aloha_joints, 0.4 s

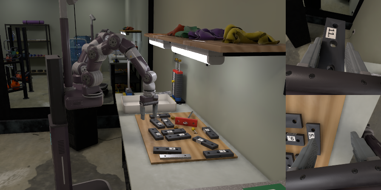R joints 52 18 33 88 0 41 -149, 307 -499 177, 0 1 -100, -99 -13 0, 70. L joints 19 31 16 64 112 -51 94, 572 534 399, 22 84 -50, 97 -26 -1, 50. Torso joints 786. Base. Camera -260 -1709 662, 39 88 -26, 92 -40 0
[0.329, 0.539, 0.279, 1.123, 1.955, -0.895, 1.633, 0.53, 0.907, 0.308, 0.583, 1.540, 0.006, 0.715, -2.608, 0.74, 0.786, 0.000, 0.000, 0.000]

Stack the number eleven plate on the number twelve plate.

[0.325, 0.535, 0.303, 1.138, 1.920, -0.888, 1.683, 0.42, 0.910, 0.309, 0.584, 1.540, 0.007, 0.714, -2.611, 0.74, 0.787, 0.000, 0.000, 0.000]
